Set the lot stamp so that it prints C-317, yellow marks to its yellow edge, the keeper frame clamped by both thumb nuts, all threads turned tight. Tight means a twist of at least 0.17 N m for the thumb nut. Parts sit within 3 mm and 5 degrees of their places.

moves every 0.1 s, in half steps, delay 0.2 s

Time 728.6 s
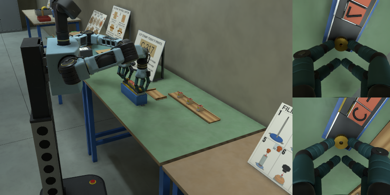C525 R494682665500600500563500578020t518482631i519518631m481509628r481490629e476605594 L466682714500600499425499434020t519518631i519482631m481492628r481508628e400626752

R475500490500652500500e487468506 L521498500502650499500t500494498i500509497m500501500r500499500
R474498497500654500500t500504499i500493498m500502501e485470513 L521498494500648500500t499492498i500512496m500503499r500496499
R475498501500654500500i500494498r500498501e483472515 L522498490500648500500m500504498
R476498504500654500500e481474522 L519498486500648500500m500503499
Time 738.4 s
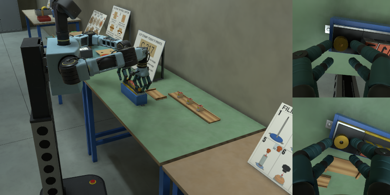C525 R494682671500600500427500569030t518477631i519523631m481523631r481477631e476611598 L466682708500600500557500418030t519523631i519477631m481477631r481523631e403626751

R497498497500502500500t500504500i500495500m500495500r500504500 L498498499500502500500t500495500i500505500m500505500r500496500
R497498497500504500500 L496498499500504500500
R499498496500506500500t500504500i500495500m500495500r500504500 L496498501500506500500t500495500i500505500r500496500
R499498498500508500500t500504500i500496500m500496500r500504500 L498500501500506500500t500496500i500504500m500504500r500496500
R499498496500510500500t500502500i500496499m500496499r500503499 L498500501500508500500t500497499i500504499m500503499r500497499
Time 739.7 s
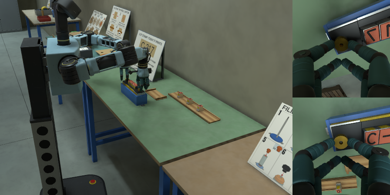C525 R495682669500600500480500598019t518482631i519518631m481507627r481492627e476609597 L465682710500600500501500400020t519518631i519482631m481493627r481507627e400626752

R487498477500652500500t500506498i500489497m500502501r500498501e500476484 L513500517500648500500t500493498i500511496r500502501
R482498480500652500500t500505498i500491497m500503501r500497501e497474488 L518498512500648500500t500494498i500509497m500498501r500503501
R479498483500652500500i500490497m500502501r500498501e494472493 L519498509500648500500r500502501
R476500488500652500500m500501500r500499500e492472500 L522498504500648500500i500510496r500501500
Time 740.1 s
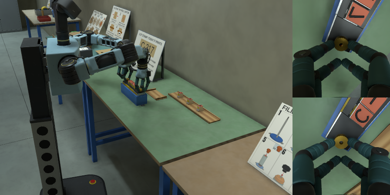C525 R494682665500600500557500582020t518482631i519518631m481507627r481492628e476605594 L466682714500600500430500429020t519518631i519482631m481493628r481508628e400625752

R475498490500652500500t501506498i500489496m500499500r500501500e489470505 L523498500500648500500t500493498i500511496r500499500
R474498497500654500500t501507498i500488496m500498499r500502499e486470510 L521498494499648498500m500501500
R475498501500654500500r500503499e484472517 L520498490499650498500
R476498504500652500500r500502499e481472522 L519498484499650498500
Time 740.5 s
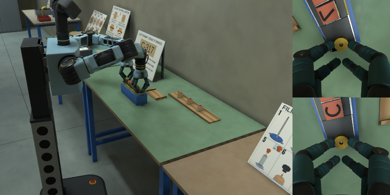C525 R491682664500600500599500516020t518482631i519518631m481509628r481490628e475600593 L469682715499600500400499500020t519518631i519482631m481491628r481510628e402625751

R478500510500652500500r500501500e480476526 L516498481500650500500
R481498514500652500500e477478531 L513498478500648500500
R484498517500646500500e477482531 L508498477500640500500i500510497m500499500r500501500
R489498511500608500500e482488526 L505498482500604500500
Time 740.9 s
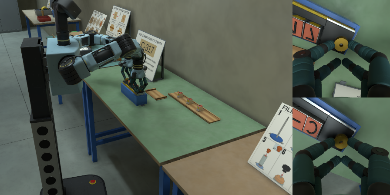C525 R488682664500600500579500439020t519482631i519518631m481507627r481492628e473596596 L473682714500600500430500571020t519518631i519482631m481492628r481509628e405625750

Rt500506498i500489496m500501500r500499500 L501498489502562499500t500494498i500509497m500498500r500502500
Ri500490496
Li500510497
Lt500493497i500512496m500502499r500498499
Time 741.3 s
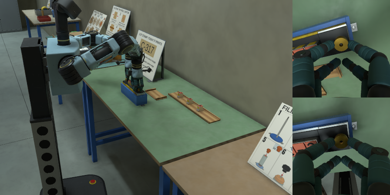C525 R486682667500600500528500404020t519482631i519518631m481507627r481492628e470593600 L474682711500600500484500599020t519518631i519481631m481492628r481510628e408625749

Rt500507498i500488496m500499500r500501500 Lt500492498i500514496m500503499r500496499
Rt500506498i500491497 Lt500494498i500511497r500497499
R499496496500496500500t500502499i500497499 L498496499500494500500t500498500i500504499m500499500r500501500
R500494494500482500500t500499500i500501500m500502500r500498500 L498496499500482500500t500501500i500499500m500497501r500504501
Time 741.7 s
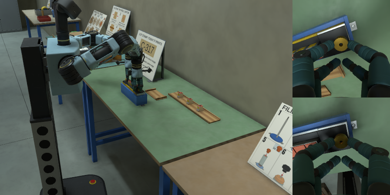C525 R486682667500600500524500403020t519482631i519518631m481508627r481491628e469593600 L474682711500600500488500599020t519517631i519481631m481492628r481509628e408625749

R503494489500444500500t500497500i500503500m500504500r500496500 L495496505500446500500t500504500i500497500m500495501r500506501
R506496484502404499500t500496500i500505500m500506500r500494500e517514479 L492496510500406500500t500505500i500496500m500494501r500506501
R511498480502372499500t500496500i500504500e522522473 L487496514500376500500
R516500481502358499500t500498500i500502500m500507501r500494501e522526473 L485498514500360500500t500502500m500492501r500506501
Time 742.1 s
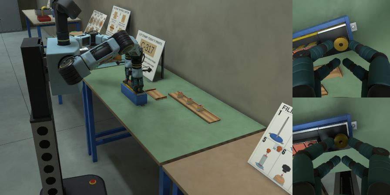C525 R486682666499600500533500406023t519480631i519520631m481509628r481490628e470593599 L474682712500600500479500598024t519520631i519480631m481490628r481511628e408625749

R519500484500352500500m500508502r500493502e522532475 L481498514500354500500m500492502r500507502
R520500488500348500500m500508503r500493503e520534482 L478500512500352500500m500493502r500507502
R523498492500348500500m500506502r500494502e518534489 L477498506500352500500m500495502
R522498496500348500500m500504502e514534492 L476498503500352500500r500503501
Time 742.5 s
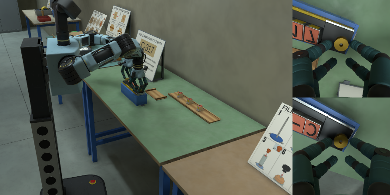C525 R488682664500600500586500449030t519477631i519523631m481516628r481484629e473596595 L472682714500600500422500562030t519523631i519477631m481483629r481517629e405626750

R521500500500348500500m500503501r500497501e512534497 L476498496502350499500m500498500
R521500507500348500500e509536504 L475498492502350499500m500498500
R518500512500346500500e507536509 L478498487500350500500r500501500
R514500515500346500500e504534513 L479498483500352500500
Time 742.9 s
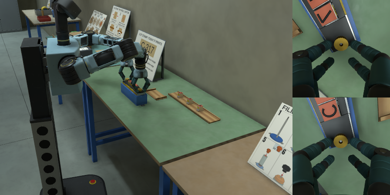C525 R492681663500600500596501527030t519477631i519523631m481522631r481478631e476601593 L469682715500600500401500488030t519523631i519476631m481478631r481522631e401625751

R511500518500348500500e500530516 L482500480500350500500
R508498521502348499500e499528519 L485500477500350500500
R501500520500348500500e497526519 L491500475500350500500
R498498521502346499500e497524519 L495498474500352500500
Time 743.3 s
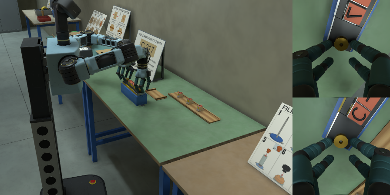C525 R495682666500600499546501589030t519477631i519523631m481523631r481477631e476606594 L466682713500600500439500421030t519523631i519476631m481477631r481523631e400626752

R493502519500348500500e497524518 L499500475500352500500
R490502517500354500500e496522516 L504502476500358500500
R489504513500392500500e495516514 L503502481500394500500
hold
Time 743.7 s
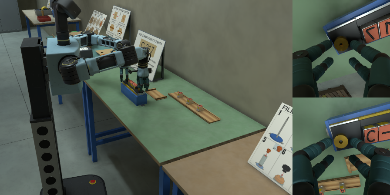C525 R495682670500600500467500594030t519477631i519523631m481523631r481477631e476610597 L465682710500600500514500401030t519523631i519476631m481477631r481523631e401626752

R496500501
L499498496
hold
hold
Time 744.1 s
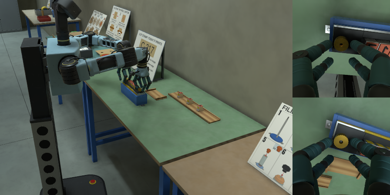C525 R494682671500600499428500570030t519477631i519523631m481523631r481477631e476611599 L465682708500600500556500417030t519523631i519476631m481477631r481523631e403627751

Rt500504500i500495500m500495500r500505500 Lt500495500i500506499m500505500r500496500
R497498497500504500500 L498498499500504500500
R497498497500506500500t500504500i500495500r500505500 Lt500495500i500506500r500496500
R496498495500506500500t499500500i500499500m500499500r500501500 L498498499500506500500t500496500i500504500m500504500r500496500
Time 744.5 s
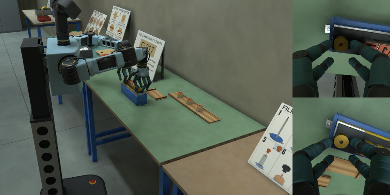C525 R494682671500600500427500569026t519479631i519521631m481521631r481479631e476611599 L465682708500600500557500418026t519521631i519479631m481479631r481522631e403627751

R498498494500508500500t500503499i500494498m500495498r500505498 L498498501500508500500t500498499i500504499m500503499r500497499
R500500494500516500500t500506498i500490496m500491497r500510496 L498500501500518500500t500495498i500509497m500507498r500493498
R504500491500554500500t500508497i500487495m500488496r500512495 L495500505500552500500t500492497i500513495m500511496r500489496
R506500484502594499500m500491497e503490495 L493498512502592499500
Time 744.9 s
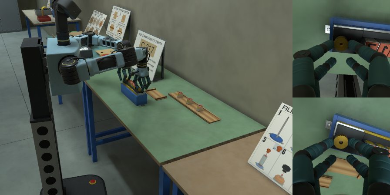C525 R494682671500600499430500572022t518481631i519519631m481517630r481483631e476611598 L465682708499600500554500416022t519519631i519481631m481483631r481517630e402627751

R506498478502626499500t500508498i500487496m500494498r500506498 L495498518502624499500t500491497i500513495m500508497r500493497
R505498474500642500500 L497498519500640500500r500496499e487490506
R501498473500648500500 L501498520500644500500
R496498472500650500500e502478485 L505498519500646500500
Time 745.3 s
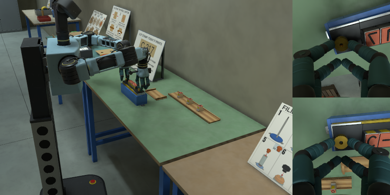C525 R495682669500600500470500596020t518482630i519518631m481507627r481493627e476610597 L465682710499600500510500401020t519518631i519482631m481493627r481508627e401627751

R491498475500652500500e500474485 L509498518500648500500
R485498477500652500500e499472488 L514498515499648498500
R482498480500652500500e497474490 L516498512499648498500
R479498483500652500500e495472495 L519498509500648500500
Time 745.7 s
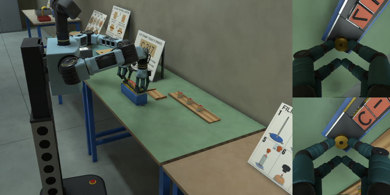C525 R495682666500600500548500588020t518482631i519518631m481507627r481493627e477607594 L466682713500600500437500422019t519518631i519482631m481493627r481507627e400625752

R477500486500652500500e492472500 L522498504500650500500i500512496m500501500r500499500
R475498490500652500500e490472507 L522498498500650500500
R474500497500652500500t500507498i500488496m500499500r500501500e486472510 L521498494500650500500
R473498501500652500500e484472517 L520498490499648498500
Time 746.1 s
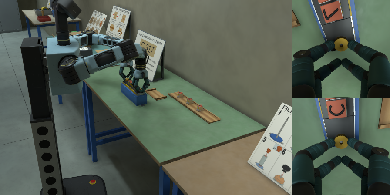C525 R492682663500600500597500526020t518482631i519518631m481507627r481493627e476602593 L469683715500600500401500490019t519518631i519482631m481493627r481507628e401625752

R476498504500652500500t500506498e483474521 L519498486499648498500t500492498m500500499r500500499
R477498508500652500500r500500501e480476526 L516498481499648498500i500511496m500499500r500501500
R481498514500652500500i500489496m500500499e477478531 L513498478500648500500t500493498
R483500515500646500500m500501500e476480534 L508498477502642499500
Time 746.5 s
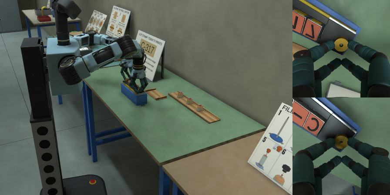C525 R488682664500600500585500448020t518482631i519518631m481508628r481493627e474597594 L472683714500600499423500564019t519518631i519482631m481493627r481508627e404625751

R489498511500608500500t500505498 L505498482502604499500
Rr500500499 L501498487500562500500
R496498501500528500500t500506498m500499500
Rt500507498i500488496m500498500r500501499 L499498496500510500500
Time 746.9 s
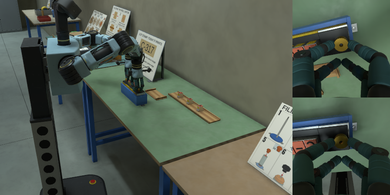C525 R486682666500600500531500405020t518482630i519518631m481508628r481493628e470594599 L474683711500600500481500598020t519518631i519482631m481492627r481508628e407625750

Rt500508498i500487495m500497499r500502499
hold
Rt500506498i500490496m500499499 Lt500495498i500508497
R497496497502494499500t500502499i500497499m500499500r500501500 L498494499500494500500t500498499i500503499
R498494494502482499500t500499500i500501500m500502500r500499500 L496492499500482500500t500501500i500499500m500499500r500501500
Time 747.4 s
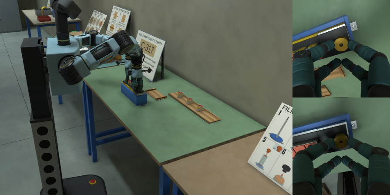C525 R486682667500600500524500403020t518482631i519518631m481507628r481493627e470593600 L474683711500600500488500599020t519518631i519482631m481492627r481508628e408625749

R501494489500444500500t500497500i500503500m500504500r500496500 L495492505500446500500t500503500i500497500m500497500r500503500
R505496482500404500500t500495500i500504500m500505500r500495500 L492494510500406500500t500505500i500495500m500495500r500505500
R511498478500372500500e522522473 L487496514500376500500i500496500
R516498481500356500500t500499500m500507501r500493501e522526473 L486498516500360500500t500502500i500499500m500493501r500506501
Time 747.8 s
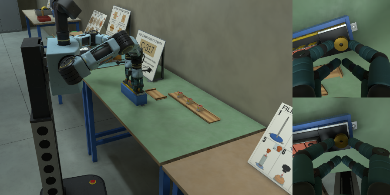C525 R486682666500600500533500406023t518481631i519520631m481509628r481492628e470593599 L474682711500600500479500598023t519520631i519480631m481491627r481509628e407625749

R519500484500350500500m500508502r500491502e519528478 L481500514500354500500m500492502r500508502
R520498488502348499500t500500501m500509503r500491503e519532480 L478500512500352500500i500501500m500492503r500508503
R523500492500348500500r500493502e517534485 L475500507500350500500i500499500m500493502r500507502
R522498496500348500500t500499500m500505502r500495502e514534492 L475498501500350500500i500499500m500495502r500505502
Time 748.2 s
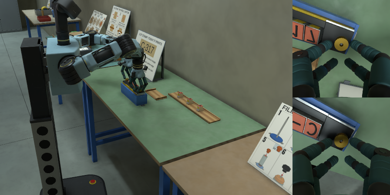C525 R488682664500600500586500450029t518478631i519523631m481515628r481485628e474597595 L472682714500600500422500562030t519523631i519477631m481485628r481515628e405625750

R523500502500348500500e510534499 L476498496501350502500
R521500507500348500500e508534506 L477498492501352502500
R518500512500348500500e506536507 L478498487501352502500
R514498515500348500500e503532512 L479498485500352500500
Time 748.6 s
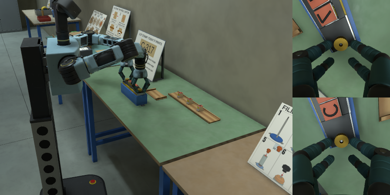C525 R492681663500600500596500528030t518477631i519523631m481522631r481478631e476602593 L469682715500600500401500487030t519523631i519477631m481478631r481522631e401625752

R511500518500348500500e500530516 L482498480500350500500
R507498519502346499500e501530518 L485498477500350500500
R501500520500346500500e497526519 L491498475500350500500
R498500521500346500500e496524522 L495500474500352500500
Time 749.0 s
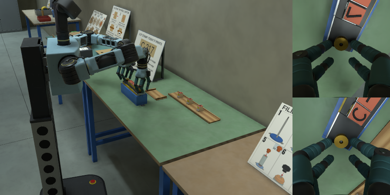C525 R495682666500600499546501589030t518477631i519523631m481523631r481477631e477606594 L466682713500600500439500421030t519523631i519477631m481477631r481523631e400625752

R493502521500348500500e495524520 L499502475500352500500
R488504518500356500500e495518518 L502504477500358500500
R489502513500392500500 L503502482500394500500
L503500487
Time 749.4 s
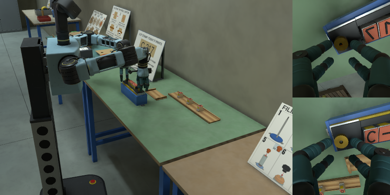C525 R495682669500600499466501594030t518477631i519523631m481523631r481477631e476610597 L465682710500600500514500401030t519523631i519477631m481477631r481523631e401626752

R496500501 L500500494500472500500
L499498496
hold
hold
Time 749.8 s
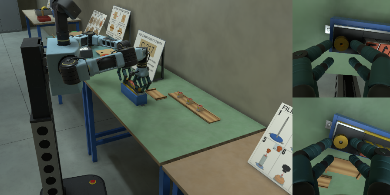C525 R494682671500600499428501569030t518477631i519523631m481523631r481477631e476611599 L465682708500600500556500417030t519523631i519477631m481477631r481523631e402627751

hold
Rt500504500i500495500m500495500r500505500 L499498498500502500500t499496500i500505500m500505500r500495500
R499498496502504499500 L499500498500504500500
R499498496502506499500t500504500i500495500m500495500r500505500 L498500499500506500500t500496500i500505500m500505500r500495500
R499498496500508500500t500504500i500496500m500496500r500504500 L498500499500508500500t500498500i500502500m500501500r500499500
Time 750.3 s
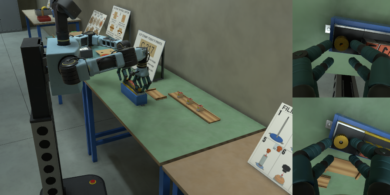C525 R494682671500600499427501568029t518477631i519522631m481522631r481478631e476612599 L465682708500600500557500418029t519522631i519477631m481478631r481522631e402627751

R499498496500508500500t500502500i500496499m500496499r500504499 L498498499500510500500t500497499i500505498m500505498r500495498
R501500496500516500500t500505498i500491497m500492497r500508497 L498498499500518500500t500494498i500510497m500509497r500490497
R504500491500552500500t500507497i500486495m500489495r500511495 L495498505500552500500t500492497i500513495m500512495r500487495
R506500484500594500500i500487495e502494493 L492498510502590499500
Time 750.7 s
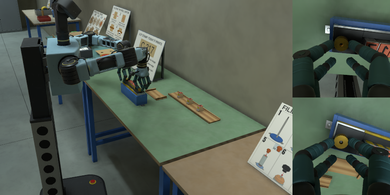C525 R494682671500600500430500571022t518481631i519519631m481517631r481484631e476611598 L465682708500600500554500416022t519519631i519481631m481483631r481518631e402627751

R506498478500626500500t500508497i500486495m500492497r500508497e503486487 L494498516502622499500t500492498i500513496m500507498
R503498474500642500500m500496499r500504499e503484482 L497498519500638500500r500497499
R501498473500648500500e503482481 L501498520500646500500
R496498472500652500500e502478485 L505498519500648500500
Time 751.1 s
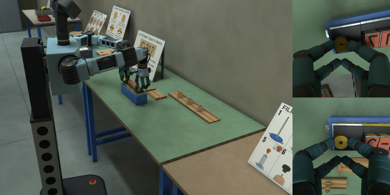C525 R495682670500600499461500592020t518482630i519518631m481507627r481493627e476611597 L465682709500600500520500402019t519518630i519482630m481493627r481507627e401626752

R491498474500652500500e500474485 L509498518499648498500
R487498475500652500500e500476485 L513498515500648500500t500493498i500512496m500501500r500499500
R481498478500652500500e497474490 L518498512500648500500t500494498i500511496m500500499
R479498483500652500500e496476493 L519498507500650500500m500499500
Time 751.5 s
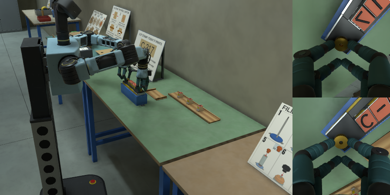C525 R495682666500600500539500592019t518482630i519518631m481507627r481493627e477607594 L465682713500600500445500416019t519518631i519482631m481494627r481507627e400626752

R475498486500652500500e492470500 L522498504500650500500i500510497r500500501
R475498490500652500500e491472505 L520498499499650498500t500494498
R474498497500652500500e487472512 L521498494499648498500r500500499
R473498501500652500500e486474516 L520498490499648498500r500500499
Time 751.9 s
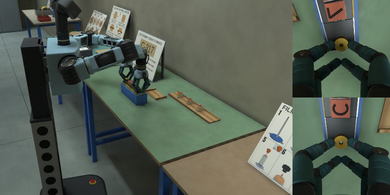C525 R492682664500600500593500536019t518482630i519518631m481507627r481493627e476603592 L468682715500600500402499480020t519518631i519482631m481492628r481507628e401626751

R474498505500652500500e483474521 L519498484500648500500
R478498510500652500500e480476526 L516498481502650499500
R481498514500652500500e477478531 L513498478502650499500
R483498515500646500500e478482533 L508498477500642500500t500493498i501511496m500502500r500498500
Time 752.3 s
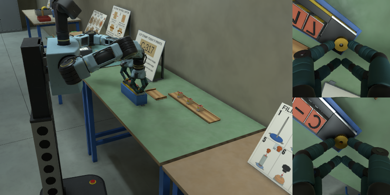C525 R489682664500600500590500457019t518482630i519518631m481507627r481493627e474598594 L472683714500600499417500556020t519518631i519482631m481492628r481508628e404626751

R489498511500608500500 L505498482500604500500i501512496
R493498506 L501498487500562500500i501512496
Li501511496
hold
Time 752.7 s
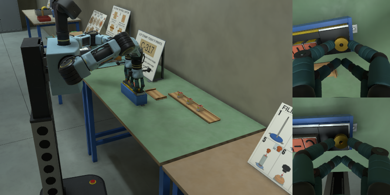C525 R486683666500600500536500407019t518482630i519518631m481507627r481493627e471594599 L474683711500600500477500597020t519518631i519482631m481493628r481507628e408626749

Lt500494498i501509497m500499500r500501500
Li501509497
Rt500506498i500489496m500498499r500502499 L498498499500498500500t500496499i501506498
R497494497500496500500t500502500i500496499m500499500r500501500 L498496499500494500500t500499500i500502500
